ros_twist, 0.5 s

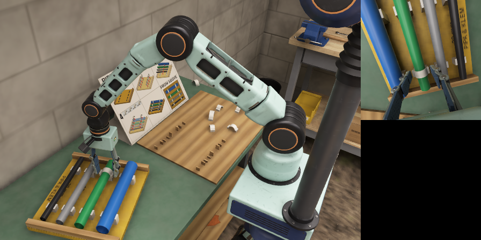R 562 138 65, 0 0 -100, 95 30 0, 58. Base. Camera -70 749 943, 38 -69 -61, -87 -50 2

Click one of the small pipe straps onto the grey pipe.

twist: {linear: {x: -0.070, y: -0.131, z: 0.077}, angular: {x: 0.00, y: -0.01, z: -0.10}}
gripper: {position: 0.058}
cmd_vel: {linear: {x: 0.000, y: 0.000}, angular: {z: 0.000}}
